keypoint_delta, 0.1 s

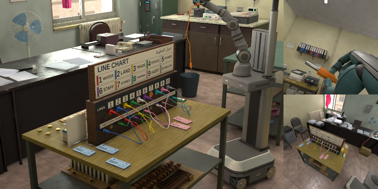R 388 287 2794, -1 54 -84, -54 -71 -45, 2, tips 15 29 90, 15 49 91, 6 38 53. Base. Camera 942, 0 32 95, 100 1 0

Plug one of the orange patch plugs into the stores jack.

R500500501498496497503503502t503524483i506476478m500500500 B496562462
